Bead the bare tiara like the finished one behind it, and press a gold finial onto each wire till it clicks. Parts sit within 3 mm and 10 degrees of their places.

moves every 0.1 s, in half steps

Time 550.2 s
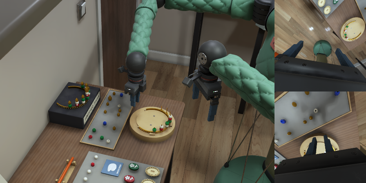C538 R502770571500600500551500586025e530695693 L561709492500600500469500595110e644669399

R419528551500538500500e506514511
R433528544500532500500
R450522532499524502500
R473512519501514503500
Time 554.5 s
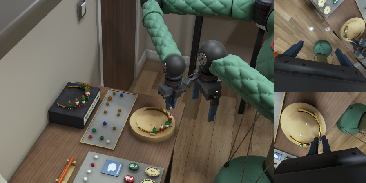C538 R542761554500600500587500550014e525696679 L561709492500600500469500595110e644669399

hold
hold
R499508502
R498518504
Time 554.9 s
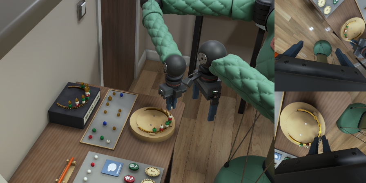C538 R542762554500600500587500550014e525696678 L561709492500600500469500595110e644669399

R500524504e500510494
R501522503
R502522501
R501528503
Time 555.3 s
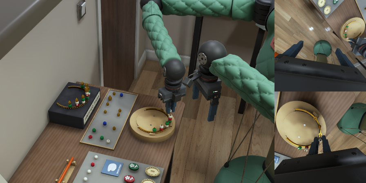C538 R542767554501600500587499550014e525698678 L561709492500600500469500595110e644669399

R501532503
R501532503
R501522503
R501514503
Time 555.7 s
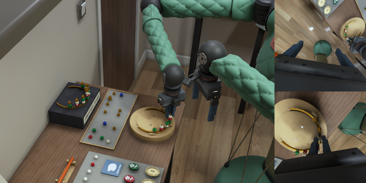C538 R542774554500600500587499550014e526701678 L561709492500600500469500595110e644669399

hold
hold
hold
R502498501499500502510
hold
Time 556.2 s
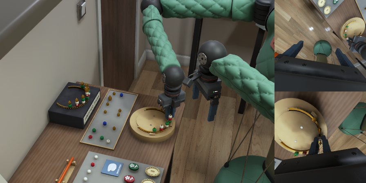C538 R542774554500600500587500550014e526702678 L561709492500600500469500595110e644669399

R501496503500500500500
R501496503
R501484503
R502460501
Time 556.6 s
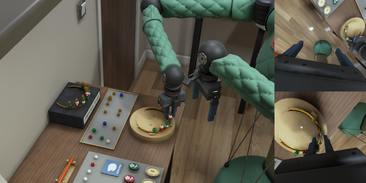C538 R542774554500600500587500550024e526701678 L561709492500600500469500595110e644669399

R496438500
R484430496
R460444488
R426468474e491480475
